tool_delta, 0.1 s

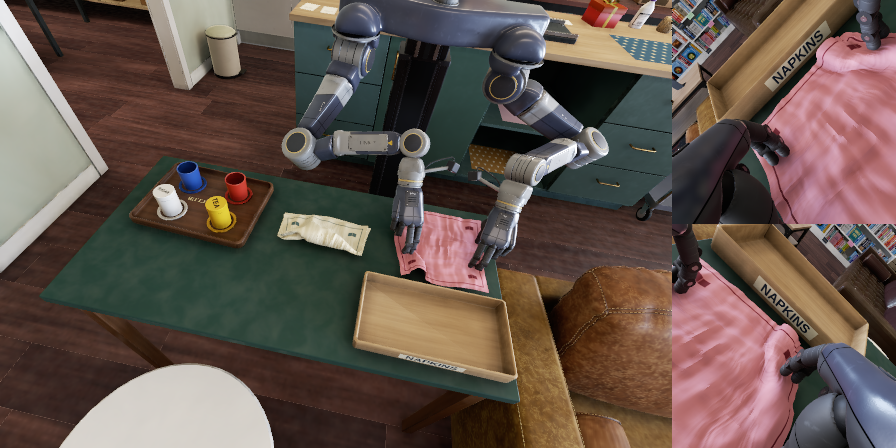R 237 641 512, 0 100 -1, -2 -1 -100, 86, tips 15 -4 125, 24 97 126, 6 98 126, -10 40 66, -21 39 59. L 427 655 473, 0 100 -1, 39 1 92, 73, tips 15 -1 124, 24 -90 125, 6 -88 125, -10 -41 64, -21 -39 57. Base. Camera 670, 6 77 64, 100 -8 0

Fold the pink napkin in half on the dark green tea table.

R500500513500500499501t500500500i501501499m500500500r500501499l500500500 L499500503500500500499t500499500i500499500m500498500r500500500l500500500 B500500500
